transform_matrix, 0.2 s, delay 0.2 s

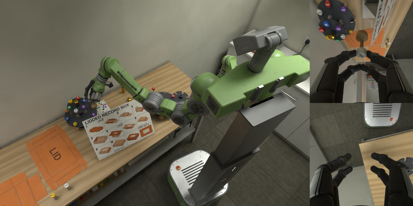R 373 -264 148, 0 0 -100, 0 100 0, 46, tips 18 -31 146, 18 31 147, -18 31 147, -18 -31 147. L 453 666 378, -2 59 -80, -100 -4 0, 16, tips 18 16 146, 18 -16 146, -18 -5 142, -18 5 142. Base. Camera -367 696 1324, 54 -30 -79, -44 -90 4
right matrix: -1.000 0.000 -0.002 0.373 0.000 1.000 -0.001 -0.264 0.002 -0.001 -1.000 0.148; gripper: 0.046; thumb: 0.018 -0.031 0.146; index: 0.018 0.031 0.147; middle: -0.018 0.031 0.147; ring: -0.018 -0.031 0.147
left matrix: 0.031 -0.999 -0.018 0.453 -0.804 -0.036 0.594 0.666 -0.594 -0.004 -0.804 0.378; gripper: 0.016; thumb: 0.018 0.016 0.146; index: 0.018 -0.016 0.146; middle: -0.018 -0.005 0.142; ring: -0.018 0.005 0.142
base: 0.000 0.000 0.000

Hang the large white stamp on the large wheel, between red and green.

left matrix: 0.012 -1.000 -0.011 0.476 -0.810 -0.017 0.586 0.553 -0.586 0.002 -0.810 0.338; gripper: 0.002; thumb: 0.018 -0.014 0.130; index: 0.018 0.025 0.121; middle: -0.018 0.023 0.123; ring: -0.018 -0.023 0.123
